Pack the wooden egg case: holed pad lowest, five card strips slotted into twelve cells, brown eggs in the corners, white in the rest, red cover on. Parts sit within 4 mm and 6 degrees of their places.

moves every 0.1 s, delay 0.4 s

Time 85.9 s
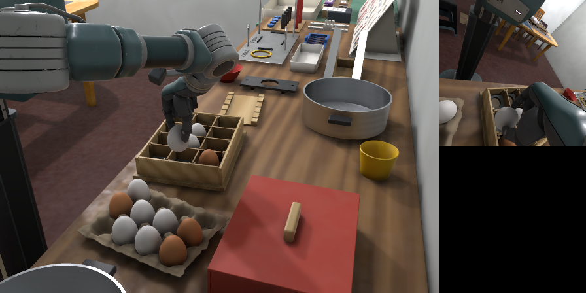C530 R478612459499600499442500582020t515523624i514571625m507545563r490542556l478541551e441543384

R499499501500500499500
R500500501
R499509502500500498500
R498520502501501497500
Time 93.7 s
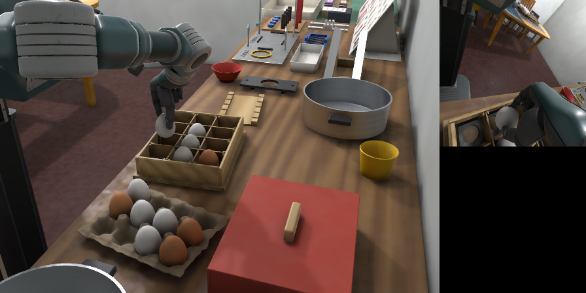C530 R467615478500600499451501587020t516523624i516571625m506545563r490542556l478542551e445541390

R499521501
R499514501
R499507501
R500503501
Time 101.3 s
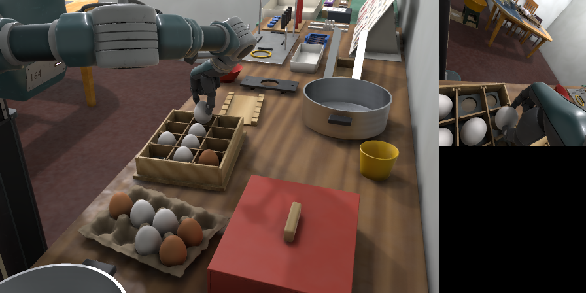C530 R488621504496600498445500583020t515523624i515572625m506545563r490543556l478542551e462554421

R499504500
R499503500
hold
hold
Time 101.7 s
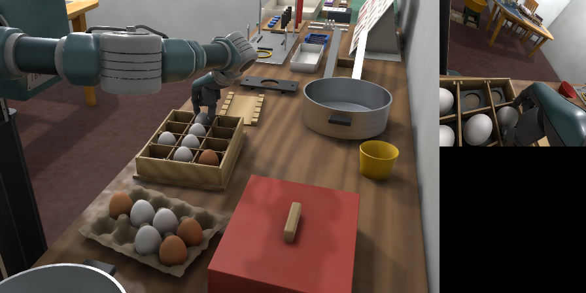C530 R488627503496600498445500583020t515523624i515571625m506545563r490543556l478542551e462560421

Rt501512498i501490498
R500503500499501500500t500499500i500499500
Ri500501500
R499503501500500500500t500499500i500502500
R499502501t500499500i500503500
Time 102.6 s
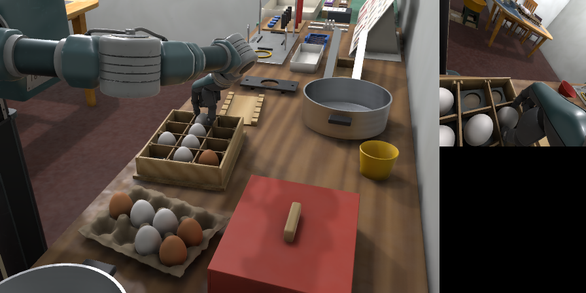C530 R488627503496600498445499583023t515521624i515572625m506545563r490543556l478542551e462561421

R493477469500499499500m500499505r500498504l501498503
R491486455i500499500m500498507r500499503l501497504
R489493449m500498507r500498506l500499503
R489498448500499500500m500500506r500499504l500499502
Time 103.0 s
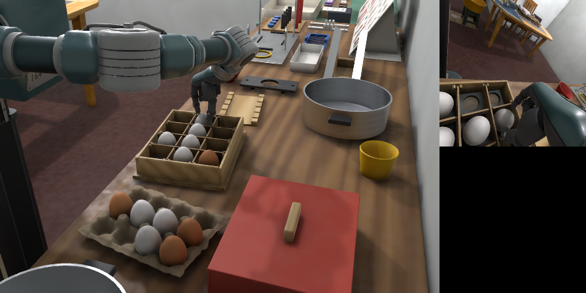C530 R487618499496600498444500583026t515519624i515575625m506545563r490543556l478542551e461559417

R489500448m500501504r500500504l500500502
R489500448500499500500m500501503r500500503
R489500448500499499500l500500502
R489500448r500500502
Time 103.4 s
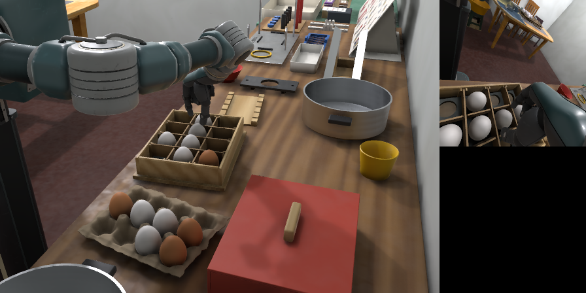C530 R484616480497600498444500583024t515519624i515574625m506542571r490540562l478540555e453558398

R490500449499499500500r500500502l500500502
R490499449
R489499449500499500500
R489500448l501500501
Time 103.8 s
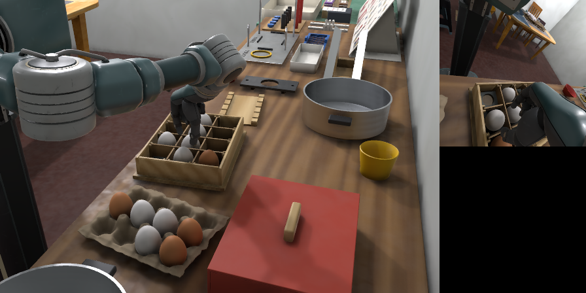C530 R479616456499600499443500582025t515519624i515574625m506543574r490541565l478540557e440558381

R489500448500499500500
R490500449
R490500449499499500500e473498485
R489501449e473494487
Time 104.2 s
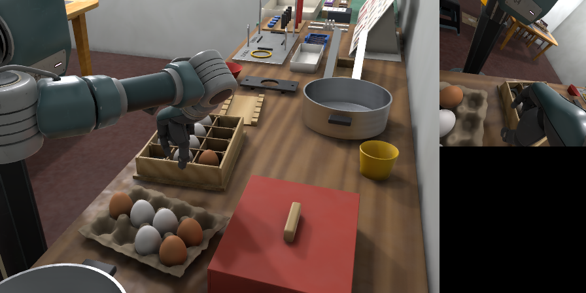C530 R475616433499600500442500582025t515519624i515574625m506543574r490541566l478540559e426559369

R489502450500499499500e475494489
R492507459
R494510470
R497508485
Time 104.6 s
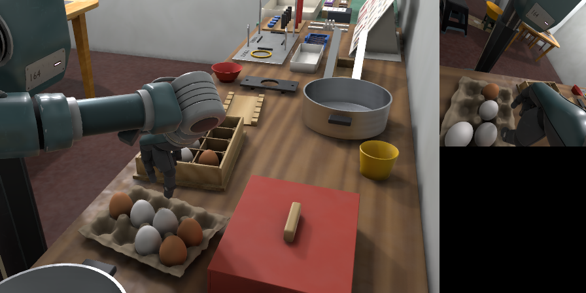C530 R469616407499600500441500581025t515519624i515574625m506543574r490541566l479540559e414558362

hold
hold
R499499502
R499501501
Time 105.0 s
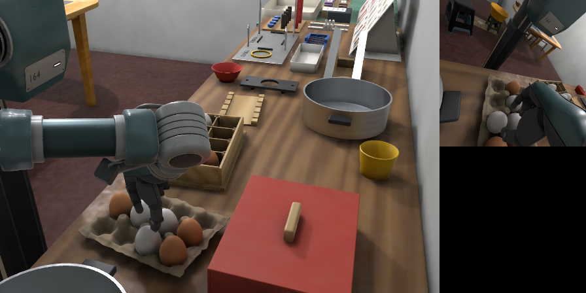C530 R467619395500600501441499581025t515519624i515574625m506543574r490541566l479540559e408558360

R499511501
R498520501500500499500
R499520501
R499514501
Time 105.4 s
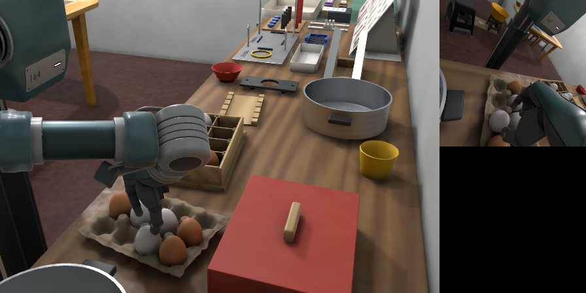C530 R467619395500600500441500580025t515519624i515574625m506543574r490541566l479540559e408559360

R499507502
hold
hold
Rt500503500i500498500
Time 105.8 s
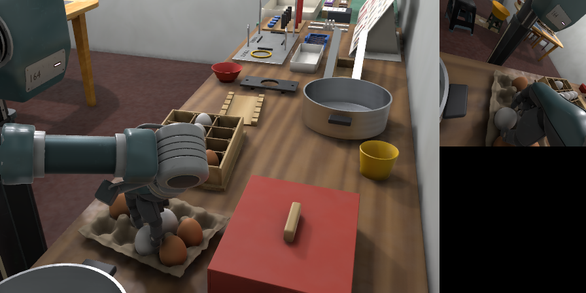C530 R467627395501600500441500580025t515519624i515574625m506543574r490541566l479540559e408562360

Rt500505500i500496500
hold
Rt500501500i500501500
Rt500507499i501492499m500500499r500500499
Rt501516496i502484496m500500497r500500497l500500498
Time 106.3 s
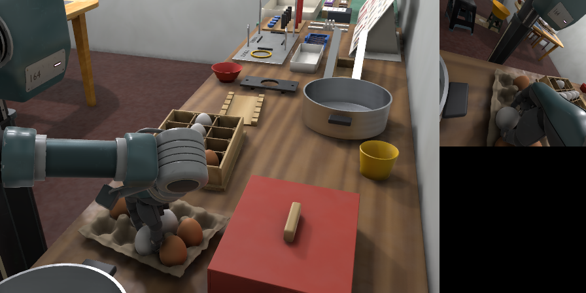C530 R467628396501600500441500580022t515522624i515573625m506543574r490541566l479540559e408562360

R500499501t502522494i503477494
R500496501m500500497r500500497l501500497
R500486501t502522494i503477494m500500497r500500497
R499475503i503478494m500500497l501500498
R501463508t501515497i502485497m500500497r500500497l500500498
R504457515t501513497i501488497m500500497l500500498
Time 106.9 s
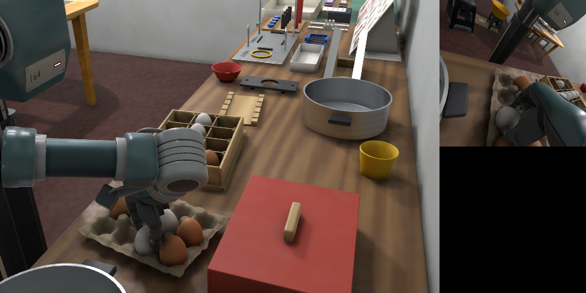C530 R467628395501600500441500580019t515524624i515572625m506543571r490540564l479540557e408562360

R510467531500501501500t501516496i501485496m500500497r500500497l500500498
R516481545t501518495i501483495m500500497l500501498e525491511
R519492552499502500500t502520495i503480495r499501497l500501498e531492515
R519498553t502523494i504479494m500501498
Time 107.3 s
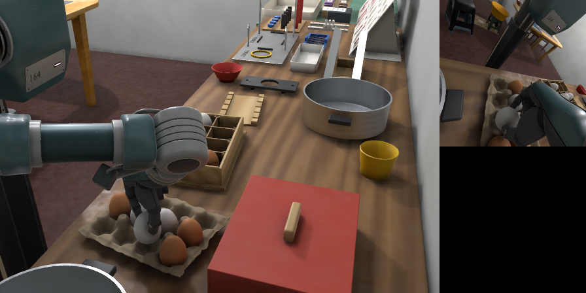C530 R468615397501600500441500581019t515523624i516571625m506544567r491540561l479540555e408557360

R518499553500502500500l500501499
R518499553501502500500i502477493m500501499r500501499l500501499
R518500553501502500500t502523493
R519500553500502500500
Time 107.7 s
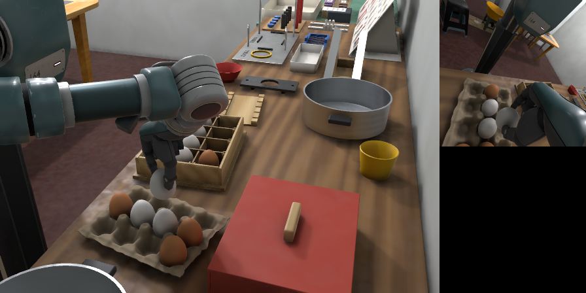C530 R475608416500600499442501582019t516523624i515571625m506544564r490541558l479541552e421554366

R519499553500502499500r500502499
R518500553500502499500
R518502553
R518506551501502500500
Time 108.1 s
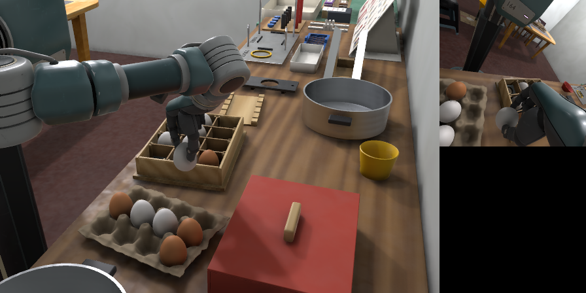C530 R483608439499600499445500583019t516524624i514571625m506545563r490542556l478542551e436554377

R514513540
R509518527500501499500
R504513513500501499500
hold
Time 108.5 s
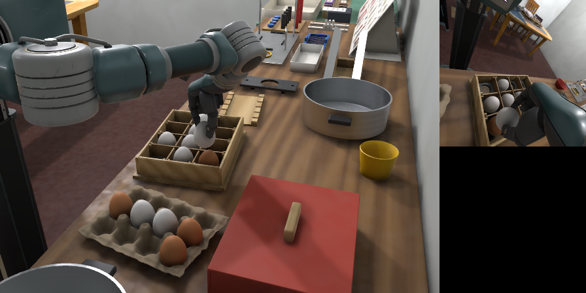C530 R492609462500600499447501585019t516524624i514571625m506545563r490543556l478542551e449555392

hold
hold
R498511501500500501500
R498523502499500501500
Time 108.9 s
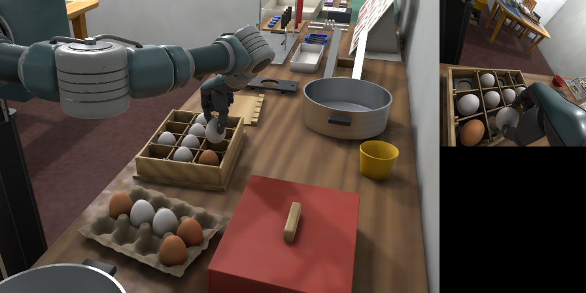C530 R496615472500600499448501586019t516524624i514571625m506545563r490543556l478542551e453557398

R498526502499500501500
R499521501
R499514501t501523493
R499506501
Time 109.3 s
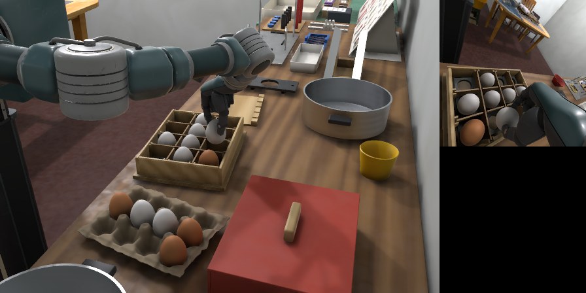C530 R495618471499600499448500586019t516524624i514571625m506545563r490543556l478542551e453560398

R499503501
R499504501
hold
R500503501
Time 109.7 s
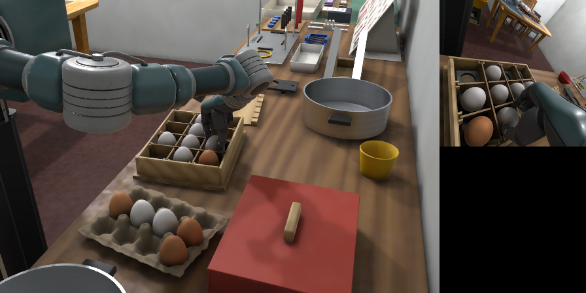C530 R495626472498600499448500585019t516524624i514571625m506545563r490543556l478542551e453563399

hold
hold
Rt500512498i502488498
R500503501500501500500t499500500i500499500
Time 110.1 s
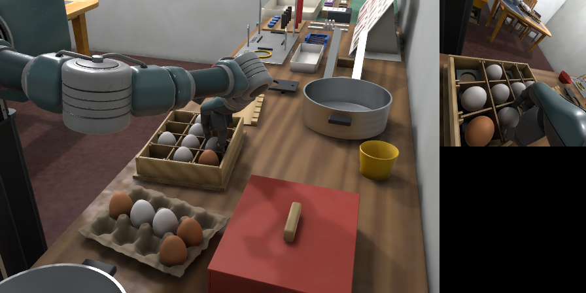C530 R495627472499600499448500585019t516524624i514571625m506545563r490543556l478542551e453564399

Rt500499500i500501500
R499503501500499500500t500499500i500501500
R499501501t500498500i500501500
R499498501i500501500
R499489501t499498500i500501500e502491502
R499479498t499498500i500501500
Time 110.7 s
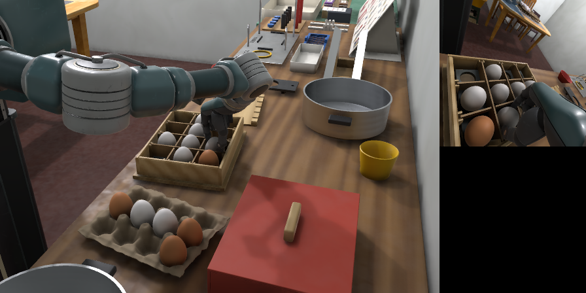C530 R495627472499600499448500586022t516522624i514573625m506545563r490543556l478542551e453564399

R496475486t499498500m500499503r500498502l500499502
R493478471500499500500i501500500m500499507r500499504l500499503
R490485458m500498507r500498507l501497504
R489494451500498500500m500500506l501499505
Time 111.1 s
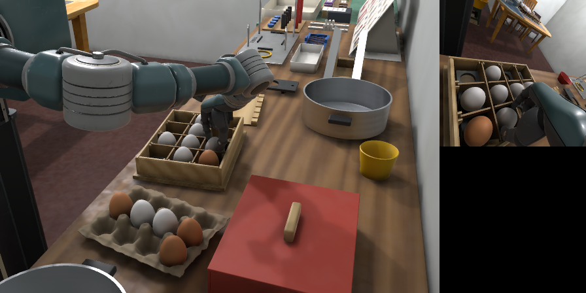C530 R495622471499600499448500585024t515520624i514575625m506545563r490543556l478542551e453560398

R489499449m500500505r500500504l500500503
R489500450500498500500r500500502l500500503
R489500450499498500500r500500502
R489499450499498500500l500500502
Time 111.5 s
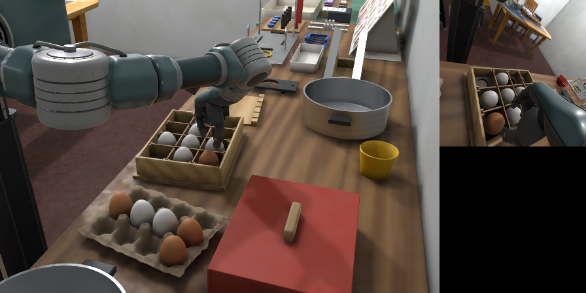C530 R491616451499600499446500584025t515519624i515575625m506543571r490541563l479539556e445557386

R489499450l500500502
R489500450500498500500r500499501
R489500450
R490500450499498500500
